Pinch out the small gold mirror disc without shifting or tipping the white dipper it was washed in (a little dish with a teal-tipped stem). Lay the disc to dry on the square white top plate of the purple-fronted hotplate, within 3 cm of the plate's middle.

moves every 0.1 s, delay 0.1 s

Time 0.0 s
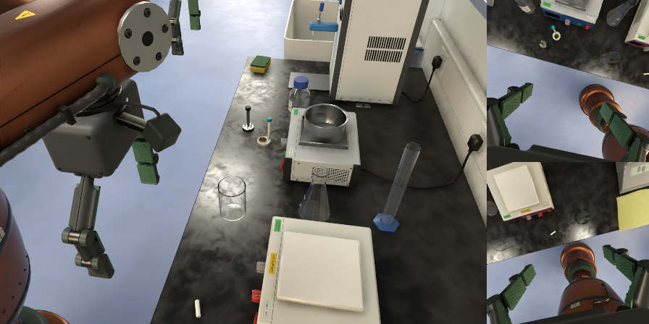C541 R464590325500600500483500401138e420538251 L467591467500600500483500401138e379540478

hold
Le502508505
Le506520513
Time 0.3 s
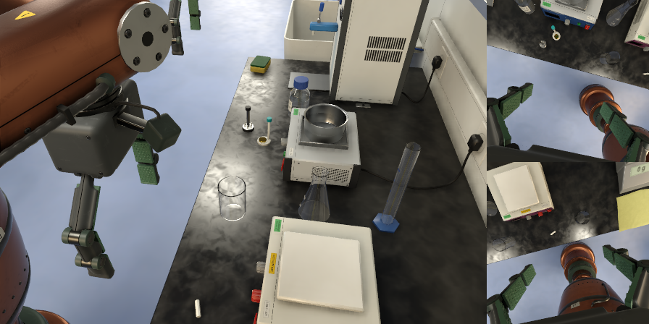C541 R464590325500600500483500401138e420538251 L467591467500600500483500401138e379540478

Le510532519
L499500500e512537520
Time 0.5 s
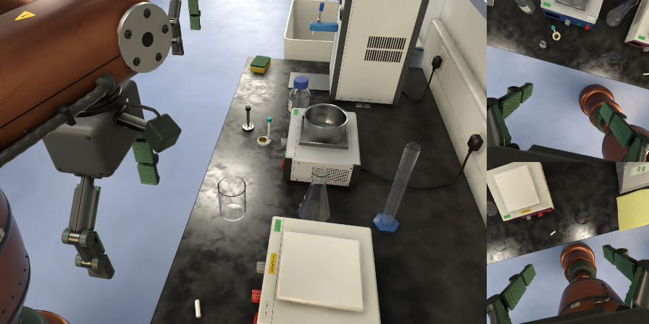C541 R464590325500600500483500401138e420538251 L467591467500600500483500401138e380542479

Le513534517
R499499499 Le512528513
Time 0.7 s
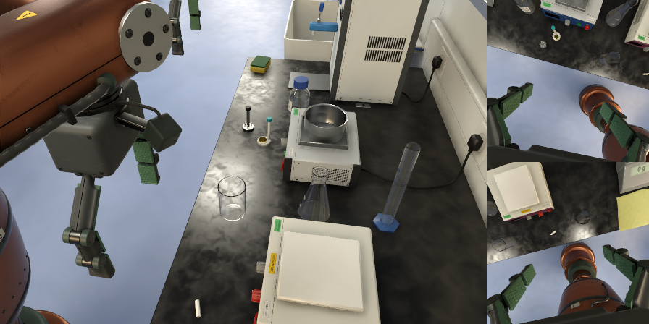C541 R464590326499600500483500401138e420538251 L467591467500600500483500401138e381548482

hold
Le508515506
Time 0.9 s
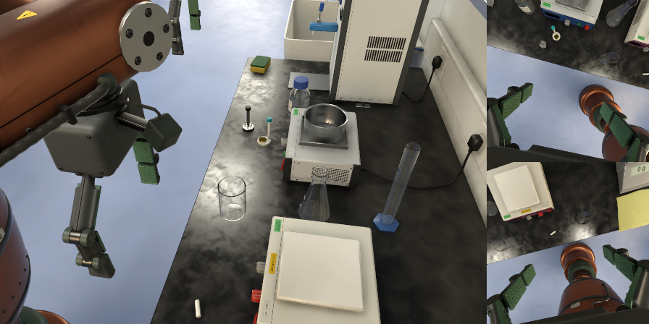C541 R464590325500600500483500401138e420538251 L467591467500600500483500401138e383553485

hold
hold
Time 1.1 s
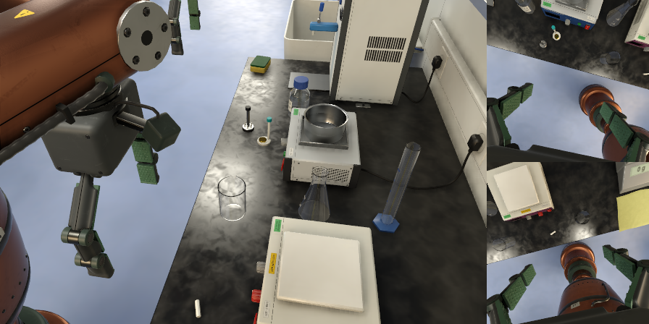C541 R464590325500600500483500401138e420538251 L466591467500600500483500401138e384555486

hold
Le503505502
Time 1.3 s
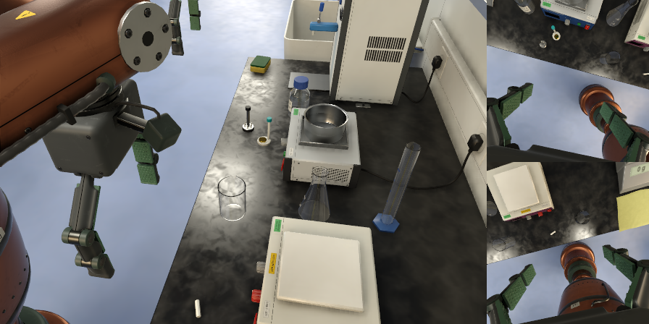C541 R464590325499600500483500401138e420538251 L467591467500600500483500401138e385556486

hold
L500499499
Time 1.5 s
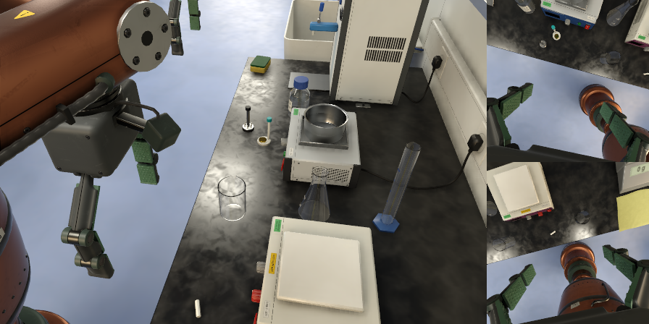C541 R464590325500600500483500401138e420538251 L466591467500600500483500401138e385556486

hold
hold
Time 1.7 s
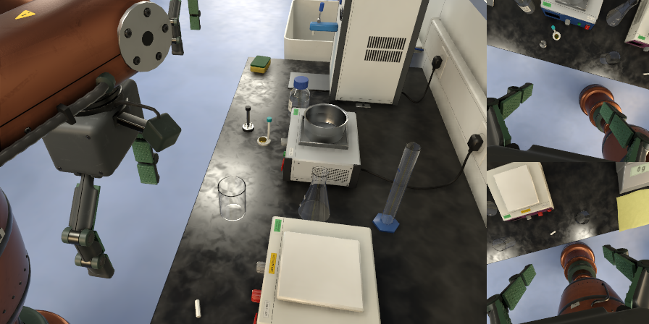C541 R464590325499600500483500401138e420538251 L467591467500600500483500401138e385557486

hold
hold
hold
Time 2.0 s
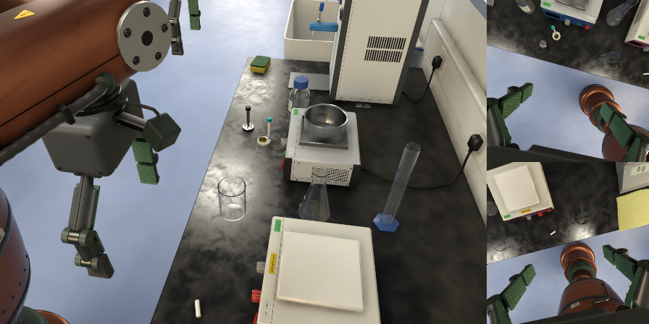C541 R464590325500600500483500401138e420538251 L467591467500600500483500401138e386558487

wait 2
Le502502503
hold
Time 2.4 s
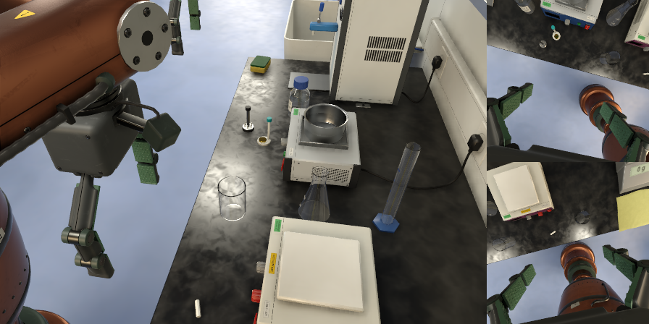C541 R464590325500600500483500401138e420538251 L467591467500600500483500401138e386558487

hold
hold
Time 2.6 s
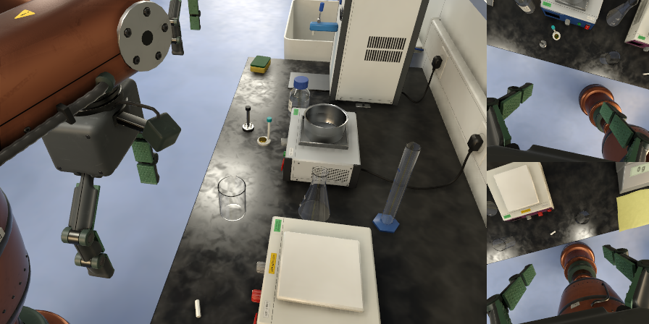C541 R464590325500600500483500401138e420538251 L467591467500600500483500401138e386558487

hold
hold
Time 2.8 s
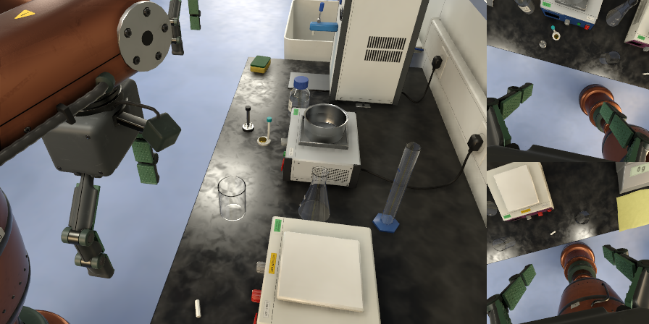C541 R464590325500600500483500401138e420538251 L467591467500600500483500401138e386558487

hold
L510511505500496500460
L522523509500492500460
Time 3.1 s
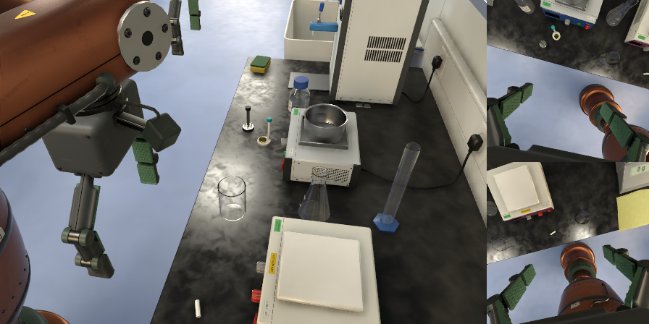C541 R464590325499600500483500401138e420538251 L467591467500600500483500401138e386558487

L534537514500489500460
L541543517500489500460
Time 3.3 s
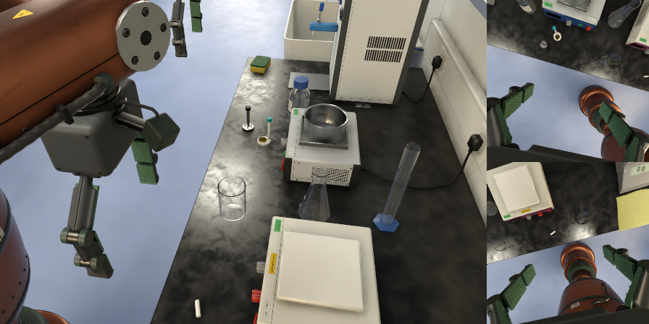C541 R464590325500600500483500401138e420538251 L469593468500600500486500401132e388559487

L543546518500489500460
L544547519500488499460
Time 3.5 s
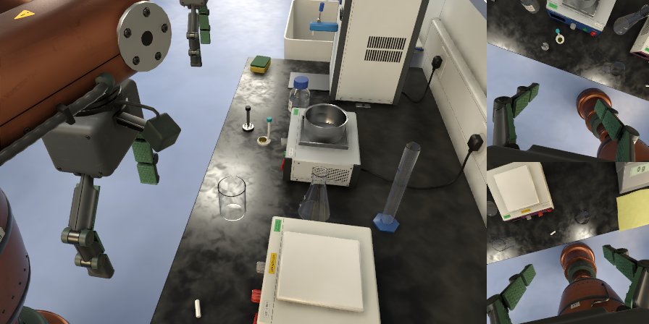C541 R464590325500600500483500401138e420538251 L476600470499600500493500400116e392561486

L544548519501488499460
L545548519501488499460
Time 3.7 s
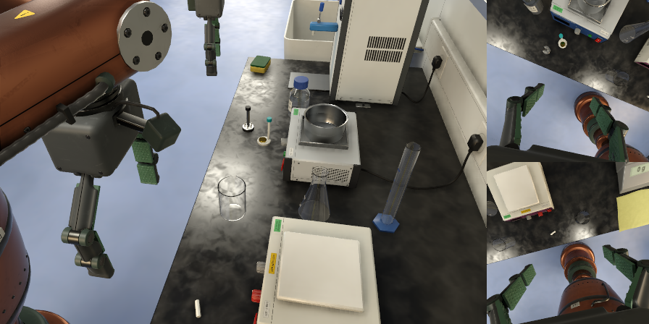C541 R464590325500600500483500401138e420538251 L483608473499600499499499400097e397564486

L544549519501488499460
L543550518501488499460
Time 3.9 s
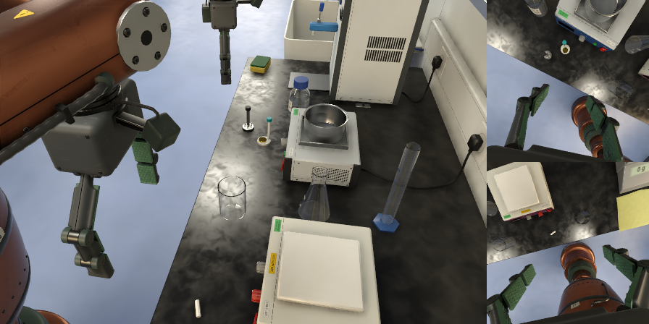C541 R464590325500600500483500401138e420538251 L490616476499600499506499400079e403568484

L541552518501488499460
L539553517501488498500
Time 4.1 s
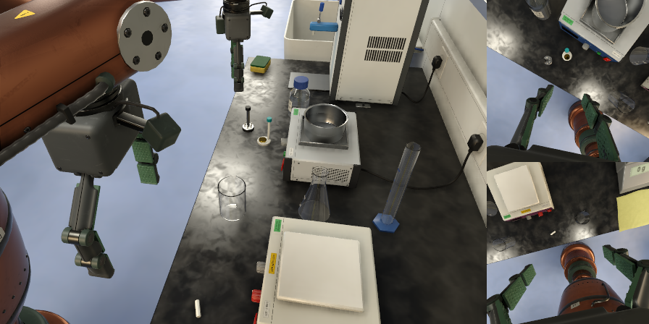C541 R464590325500600500483500401138e420538251 L497624479499600499513499401061e410572483

L536555516501488498500e531526486
L532556514501488498500e528525486
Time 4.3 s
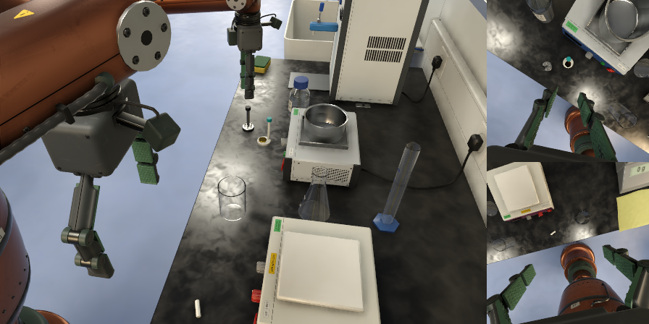C541 R464590325500600500483500401138e420538251 L504633482499600499520499402043e416577480

L525550510501488499500e524521486
L519540508501489499500e517520489
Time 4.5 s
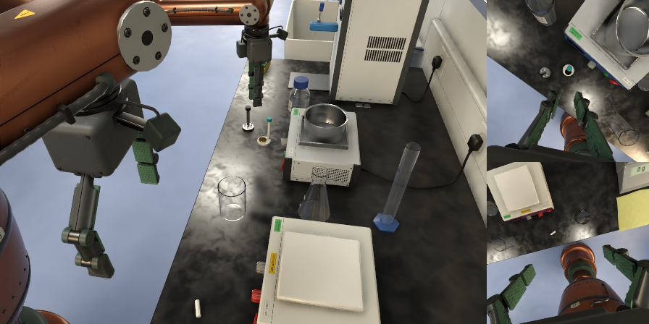C541 R464590325500600500483500401138e420538251 L510642485499600499526499403030e421581478

L511524504501492499500e511510493
Le503507498
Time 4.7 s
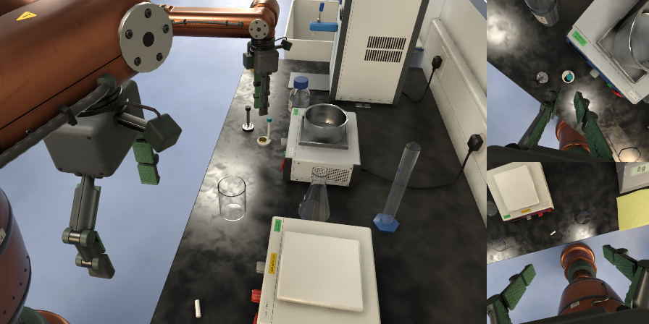C541 R464590325500600500483500401138e420538251 L513650486499600499533499405030e425585475

L501503501501498499500
hold
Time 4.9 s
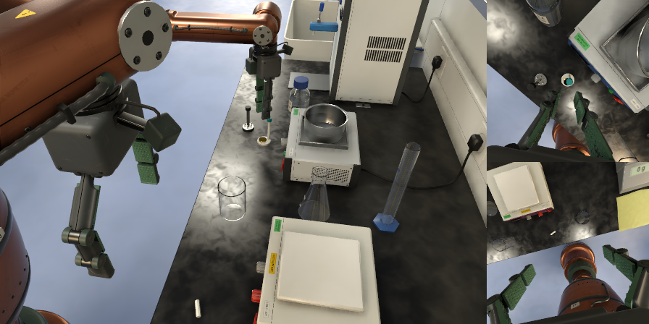C541 R464590325500600500483500401138e420537251 L514653487499600499536500407030e426586474

hold
hold
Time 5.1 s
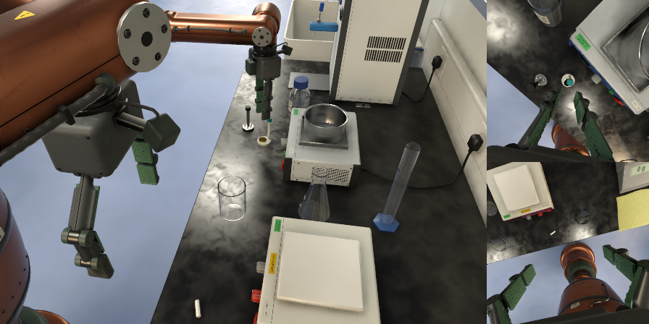C541 R464590325499600500483500401138e420538251 L514653487500600500536500407030e426587474

hold
hold
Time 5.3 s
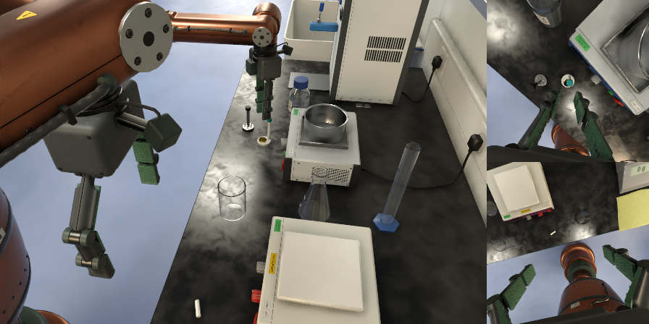C541 R464590325499600500483500401138e420538251 L515653487500600500536500407030e426587475

L500499499
hold
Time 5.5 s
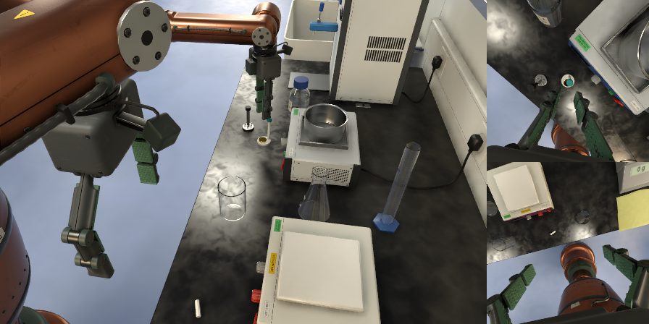C541 R464590325500600500483500401138e420538251 L515653487500600500536500407030e426586475

L499498499
hold
hold
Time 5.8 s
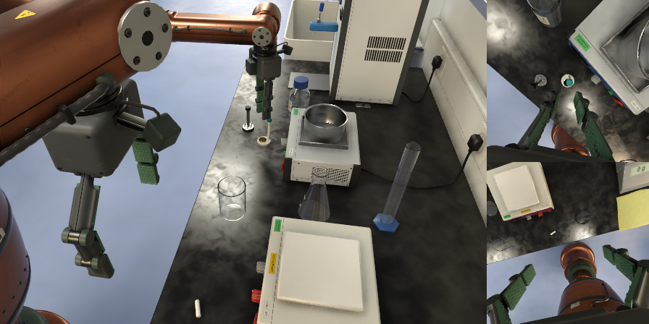C541 R464590325499600500483500401138e420538251 L515653487500600500536500407030e426586475

hold
L500516501
